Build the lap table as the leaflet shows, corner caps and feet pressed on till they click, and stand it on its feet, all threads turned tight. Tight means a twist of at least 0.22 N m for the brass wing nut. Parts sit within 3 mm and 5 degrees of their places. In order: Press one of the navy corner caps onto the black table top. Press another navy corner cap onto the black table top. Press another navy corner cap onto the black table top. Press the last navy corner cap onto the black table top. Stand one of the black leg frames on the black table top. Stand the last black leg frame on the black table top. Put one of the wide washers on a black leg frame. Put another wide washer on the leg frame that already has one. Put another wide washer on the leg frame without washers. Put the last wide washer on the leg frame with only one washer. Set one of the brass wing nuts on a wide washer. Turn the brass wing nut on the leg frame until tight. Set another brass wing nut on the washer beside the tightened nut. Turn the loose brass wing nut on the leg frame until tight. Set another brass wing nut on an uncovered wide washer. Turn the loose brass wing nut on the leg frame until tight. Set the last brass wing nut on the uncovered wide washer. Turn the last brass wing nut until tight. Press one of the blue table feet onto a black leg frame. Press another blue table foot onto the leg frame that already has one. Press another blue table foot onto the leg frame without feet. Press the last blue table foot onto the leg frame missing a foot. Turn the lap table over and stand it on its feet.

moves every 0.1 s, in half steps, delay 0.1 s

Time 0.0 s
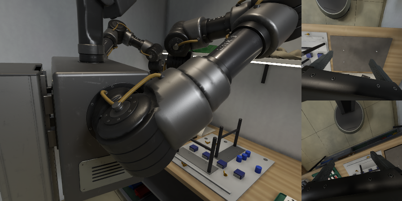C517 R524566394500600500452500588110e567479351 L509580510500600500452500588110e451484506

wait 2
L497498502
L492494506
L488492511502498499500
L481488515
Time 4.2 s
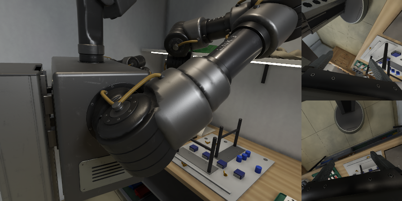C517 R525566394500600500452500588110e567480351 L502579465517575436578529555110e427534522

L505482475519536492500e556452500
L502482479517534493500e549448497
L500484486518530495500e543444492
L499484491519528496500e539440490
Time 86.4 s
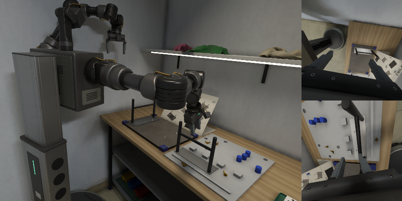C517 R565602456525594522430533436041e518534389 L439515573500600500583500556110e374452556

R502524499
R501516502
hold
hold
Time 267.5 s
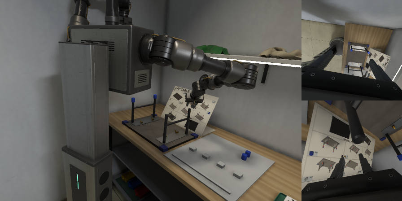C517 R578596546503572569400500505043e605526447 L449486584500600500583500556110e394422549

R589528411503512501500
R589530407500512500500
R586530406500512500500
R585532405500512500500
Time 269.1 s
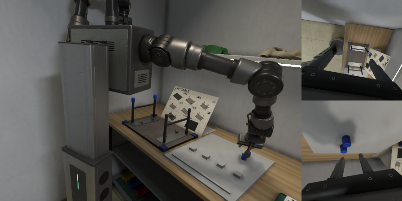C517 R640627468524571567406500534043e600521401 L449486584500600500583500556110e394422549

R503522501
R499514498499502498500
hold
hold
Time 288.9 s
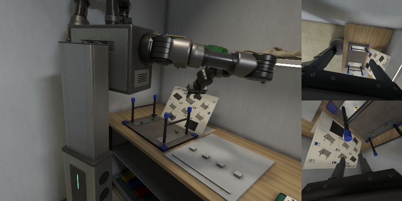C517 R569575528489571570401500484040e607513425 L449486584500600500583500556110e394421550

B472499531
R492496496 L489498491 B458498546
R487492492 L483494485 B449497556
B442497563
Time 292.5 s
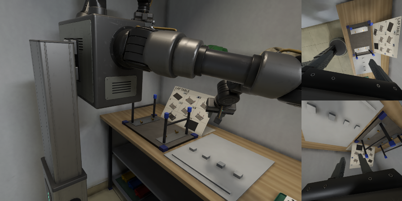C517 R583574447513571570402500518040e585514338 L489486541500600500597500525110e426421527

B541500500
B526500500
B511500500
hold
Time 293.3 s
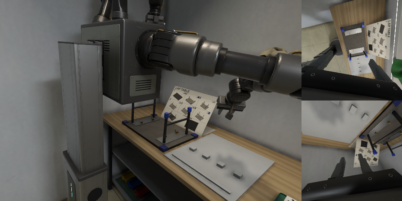C517 R597574459513571570402500518040e599514350 L503486552500600500597500525110e440421539

hold
hold
hold
hold
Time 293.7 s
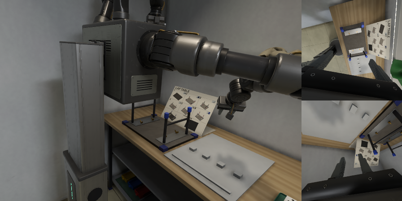C517 R598575459513571569402500518040e599514350 L504487553500600500597501525110e440421539

hold
hold
hold
hold
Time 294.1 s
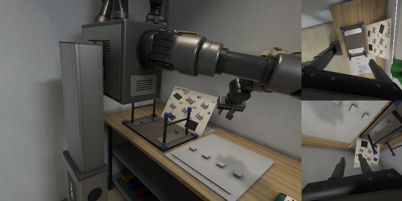C517 R597575459513571570402500518040e599514350 L503487553500600500597500525110e440421539

hold
hold
R496512512496488498500 L500518510502506499500
R492524527490474492500 L502542520503514498500
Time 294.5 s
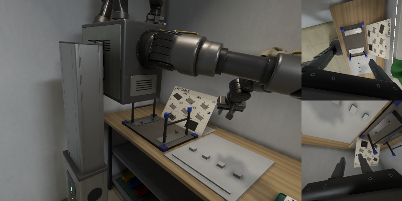C517 R597575459513571570402500518040e599514350 L503486553500600500597500525110e440421539

R489536540482456481500 L502572538507530493500
R489542547477440467500 L503598549509548484500
R487546548473428458500 L502612552511564473500e438588607
R486544544469422451500 L501618550512574465500e423614617
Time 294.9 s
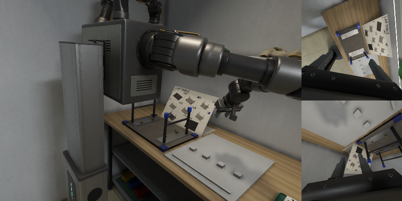C517 R596582466503577563402513488040e604516362 L504500559505600504600494504110e436428550

R488544542469418448500 L499618547511576460500e412640615
R491542543472416449500 L497618541509578460491e407646594
R492542542477416450500e506492608 L495618535506576459500
R494540543485416450503e501496592 L496618529504576461482e412650552
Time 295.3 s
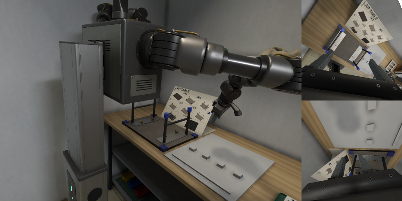C517 R594591475500589545435535432040e609515386 L504525569533594500583471452108e420455573

R492538545495416447500e496508568 L495618525504576461500
R493536549504416446500e493520549 L493620525504580463489
R493534549512418443500e492528527 L490620521503582466500e484594519
R493534549516420443500 L485620517500580466489e508586519
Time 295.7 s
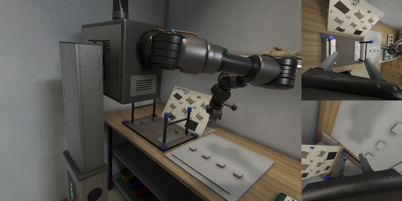C517 R592599485508590542501542409043e608517401 L503550575551583478535456417078e406482581

R488534550522418444500 L475620513498576462500e519578516
R485530552528418449500 L464614511499570457488e522572514
R481526550538420457503 L447606505500558451500
R479522546544422462500 L438598499502550447491
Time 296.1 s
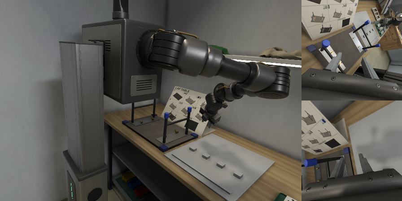C517 R590606496512579560566539436043e607525401 L498575578551568448474454415055e410498584

R476522543554424465500 L429594493503546442500
R472518544563426468500 L427592490501544441500
R470518541565428472500 L426594485495544443500
R467518537565428472500 L429598481491546445500
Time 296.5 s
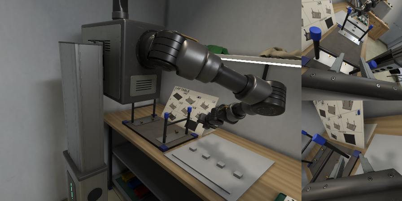C517 R584611506489553584595530494046e603539397 L484594577553547430432474431046e412513584

R467522533560434478500 L437592476487546453500
R466528528547442484500 L448584470485544464500
R470528523530460491500 L470562467488532476500
R478524518515480497500 L492538471493518490500
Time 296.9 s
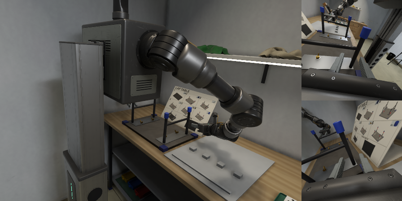C517 R578616514453521586588504547046e593554410 L470614573539523411409497459046e427540579

R488514508506494501500 L502518482
L503506491500502500500
L502500499500500500500
hold
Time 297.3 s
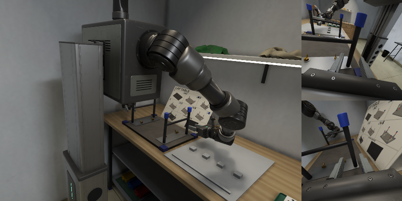C517 R575620516445516582583500555046e587560417 L469619569532519407406500467046e432548575

hold
hold
R500500500
R500508500e499508506 L499508498e493512497
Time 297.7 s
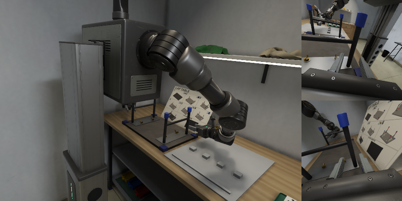C517 R575620516445516582583500555046e587560416 L470619569532518407406500467046e432549575

R500524500e499524506 L499524498e493528497
R498536501e501536502 L500536500e497538499
R500538500e502538499 L501536502e498536501
R502528499e502528499 L500528500e498526501
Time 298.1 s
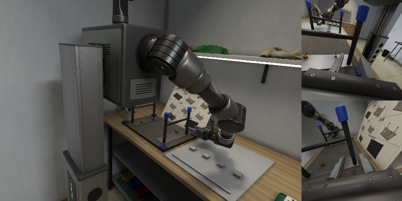C517 R575624516445516582583500555046e586564417 L469624569532519407406500467046e431554575

Re502512499
hold
hold
hold
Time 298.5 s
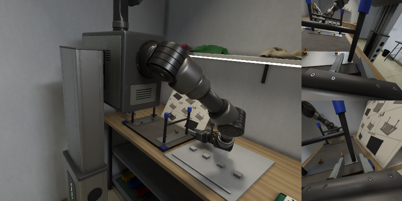C517 R575628516446516582583500555046e587568417 L469627569532518407406500467046e431557575

hold
R490504514 L507504485
R481506528 L511506470
R471508539 L516508460
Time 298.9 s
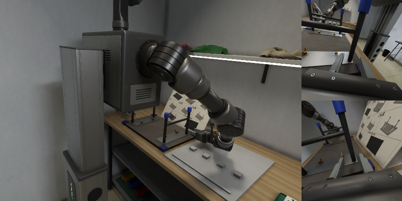C517 R574628517446516582583500555046e586568418 L470628568532518407406500467046e431557575

R469510543500500500496 L517510454500498500496
R472508541 L516510457
R480506531500500500484 L512508468500500500485
R486504519 L508504480
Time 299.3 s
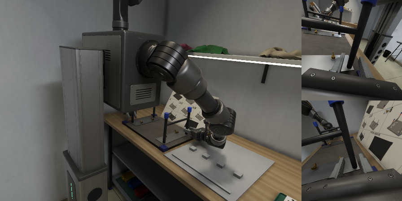C517 R568630526445516582583500556042e580571426 L473630559533518407406500467042e429554576

R492502510 L504502488
L501500494
R498500501
hold
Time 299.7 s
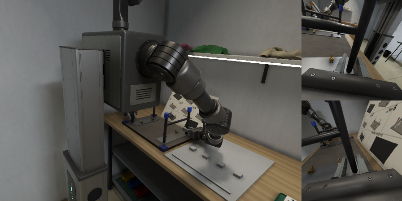C517 R567630529445516582583500555030e578572428 L474630556533518407406500467030e429554577

R500500500500500500470 L500500500500500500470
hold
hold
hold
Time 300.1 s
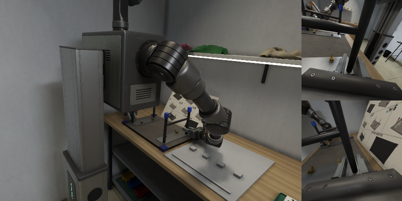C517 R567630529445516582583500555023e578572428 L474630556533518407406500467022e429554577

hold
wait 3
R499488498 L502486499
R499474498498498501500 L502470499498500501500
R498462497493498507500 L502442496493500507500
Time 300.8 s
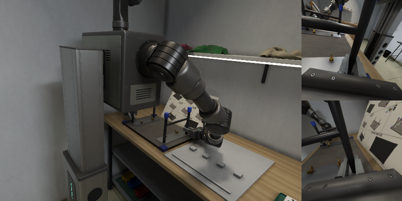C517 R567630529446516582583500555018e579572428 L474630556532518407406500467017e429553577

R497454492489498512500 L502422492489500512500
R494456485486498519500 L499410488485500517500
R494462485485498520500 L500412490482498520500
R494470485484498523500 L504416492480498521500
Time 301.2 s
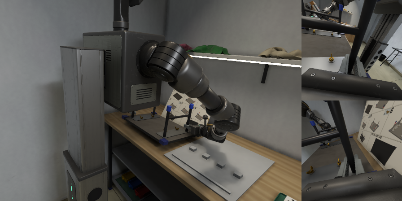C517 R567624528444518581583512554018e586565424 L474617555531515406406488467017e426542581

R494474485483496524500 L507418493479500522500
R493476483482496527500 L509414492477500523500
R491476480481496528500 L508414490475498524500
R487478475479498529500 L510414490474498525500
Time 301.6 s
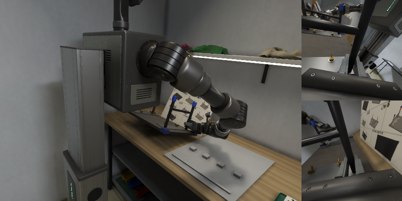C517 R566620525440519578578534552018e590561421 L476601554530507405410468470017e421533584

R488478472478498528500 L514416493474500525500
R485480471477498530500 L517418496473500528500
R484484470477498530500 L518422497473498528500
R481488469476498532500 L520428498472498529500
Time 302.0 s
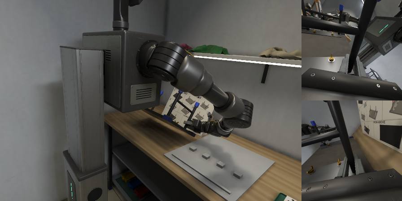C517 R564617520436519574568559544018e593559417 L479585553530496405420444477017e415528584

R479490466474498533500 L522432500470498531500
R478492464472498534500 L524440503470498531500e486530487
R475494464472498534500 L526446506470498531500e495536489
R475498464472498534500 L530456508468500532500e498542490
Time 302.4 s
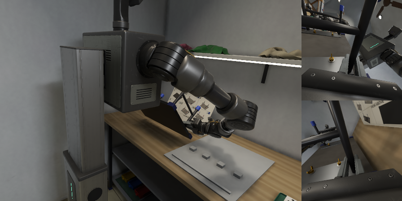C517 R560616514431518570551580530018e594559413 L483572554534484407436424489017e410532582

R473502461472498537500 L531462510468500532500
R471498462471498535500 L532466512468498532500
R468496461471498535500 L531470513468498532500
R468492461471498535500 L533474516467498533500
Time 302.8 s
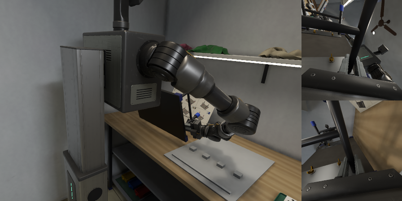C517 R555617507426515566529595511018e594562408 L490565557540474412457410507017e410541580

R468490461469498536500 L534478518468498534500
R469486463471498535500 L534482520468498534500
R468482464469498536500 L534488520467498533500
R468480464469498536500 L532492522467498533500e532548483
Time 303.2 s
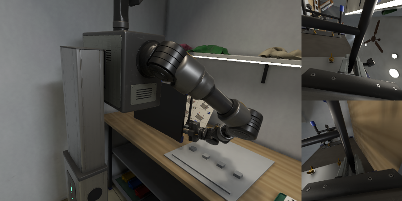C517 R548616499422510562504599489018e593564402 L497562561549466420481406528017e412551576

R468476468471498535500 L530496523467498533500e527544483
R469474470471500535500 L530500523468498532500e519542482
R471472472471500535500 L530504523468498532500e512542479
R472470473471500535500 L528508522468498532500e511538480
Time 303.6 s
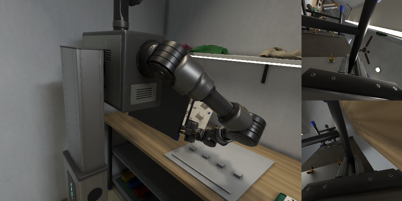C517 R542612493420504560479592466018e592566396 L504563566559463429505413549017e417560572

R474466477471500535500 L525512522468498532500e507532483
R476466480472500534500 L522516521469498529500e506528484
R476466483472500534500 L520518522469498529500e508526487
R480466485473500531500 L518522519472498529500e509524489
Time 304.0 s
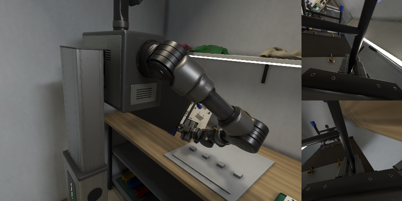C517 R537607489420497559459575448018e590569390 L509567572569463438523430567017e418566568

R481468486473500531500 L517524517472500529500e506516488
R483472490474500530500 L516530516472500527500e506512491
R484476491476500529500 L512534514474498525500e508512494
R488480494477500526500 L511540512475498524500e514510495
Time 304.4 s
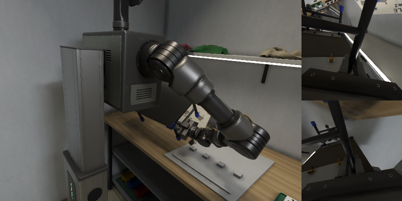C517 R533602486421491560444551434018e588571385 L513574576577467445536452580017e420569566

R489484495477500526500 L510544510475500524500e518506497
R491488497478500525500 L508548509477500523500
R493492497480500524500 L507546507479500522500
R496494501480500521500 L506546505479500519500
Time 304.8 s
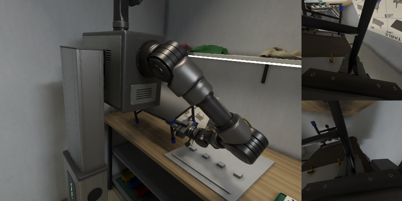C517 R531599486423487562437527427018e585574382 L514585580583474451543475587017e422571565

R496498501482500520500 L503548505481500518500e512498504
R497502502484500519500 L505548504483500517500
R497506502485500517500 L504544502486500515500
R497510499 L503532501491500508500
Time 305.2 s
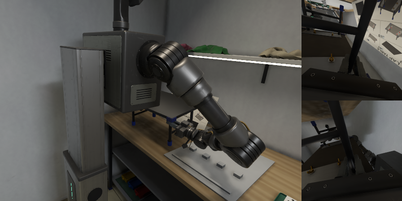C517 R531600486424484564435506424018e582577381 L515597581587480455545495589017e425571566

R496512498497500502500 L502518499
R496506498 L501504497
hold
R496494498502500499500
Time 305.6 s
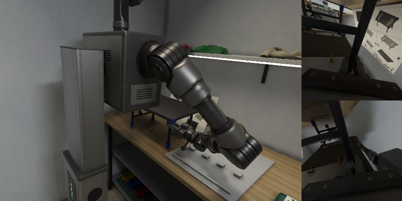C517 R531603486425483564435500424018e581578382 L515604582588482456545501589017e429570566

hold
L503490498
hold
R497496499 L503494498
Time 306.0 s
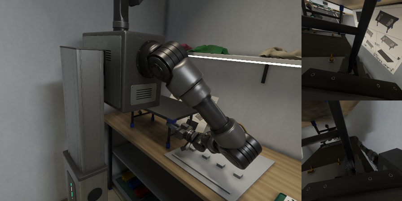C517 R531603486425483564435500424018e581579382 L515604582588482456545501589017e429570566

R497500499 L501496497
R497502499 L501498497
R497502499 L501500497
R496500498 L503498498
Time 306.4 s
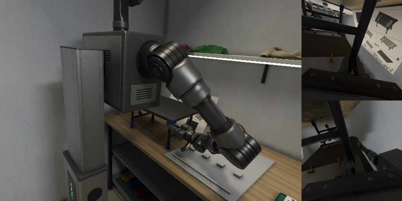C517 R531604486425483564435500424018e581579382 L515605582588482456545501589017e429570566

R496500498 L503496498
hold
L501496497
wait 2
R497502499 L501498497
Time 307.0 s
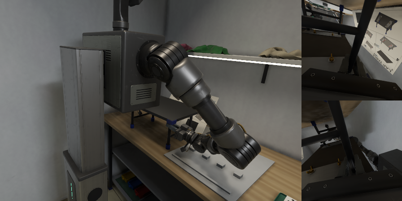C517 R531605486425484564435500424018e581579383 L515605582588481456545501589017e430570567

R497504499 L501502497
hold
hold
R500496500 L500496500500500500500
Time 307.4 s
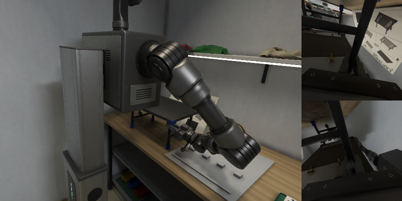C517 R531605486425483564435500424018e581579383 L515605582588481456545500589017e431569567

hold
hold
hold
R499496498 L499494498
hold
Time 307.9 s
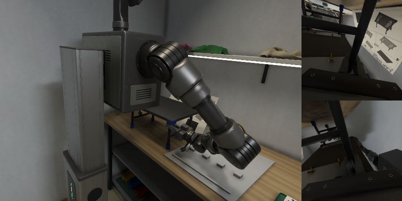C517 R531605486425483564435500424018e581579383 L515605582588481456545500589017e431570567

hold
hold
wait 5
R498498497500500500529 L499498498500500500529
hold
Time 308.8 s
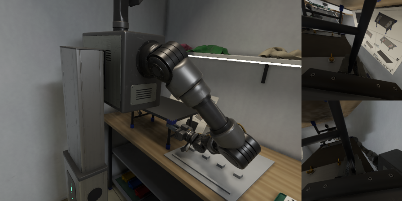C517 R531605486425484564435500424018e581579383 L515605582588482456545500589017e430570567

hold
L498502497
hold
hold
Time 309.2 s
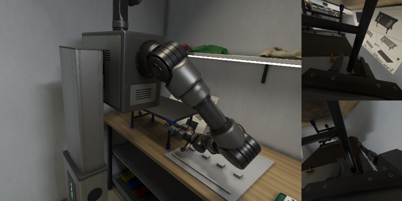C517 R531604486425483564435500424047e581579383 L515605581588481456545500589046e430570567

R505504497 L495504503
R514510488500502500500 L483510507
R526514477 L467514516
R539514465 L449514525
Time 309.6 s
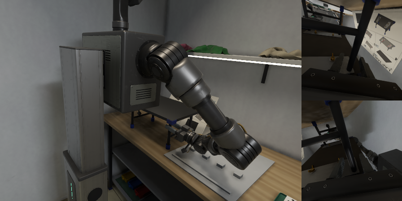C517 R533606484425483565434500424047e581579382 L513606582588481456545501589046e430569567

R551512457 L437514532
R556512454 L428514533
R549510459 L437512529
R537508469 L454508522
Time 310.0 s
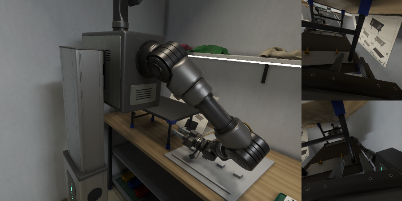C517 R543609476426484565434500425047e583575377 L499609589588482456545500589046e428566569

R522504482 L471506515
R509502492
L497500499
hold
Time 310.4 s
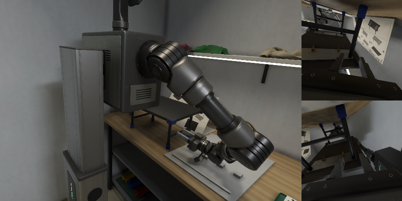C517 R547610472426484565434500425047e584573375 L494610592588482456545500589046e427566569

R500498500
L500500500
hold
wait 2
R500498500
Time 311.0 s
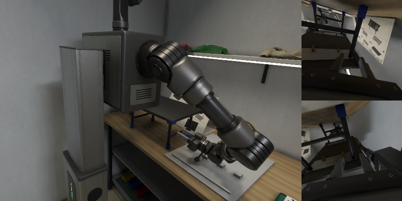C517 R547609472426483565434500425047e584573375 L494610592588482456545500589046e427566569

hold
hold
hold
hold
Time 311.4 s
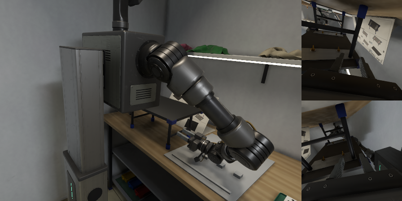C517 R547609472426483565434500425047e584573374 L494610592588482456545500589046e427566569

hold
hold
hold
hold
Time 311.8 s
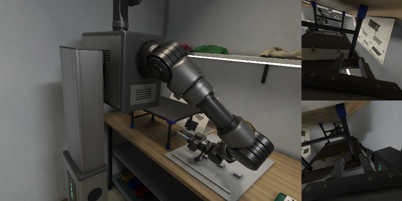C517 R547609472426483565434500425047e584573374 L494610592588482456545500589046e427566569

done
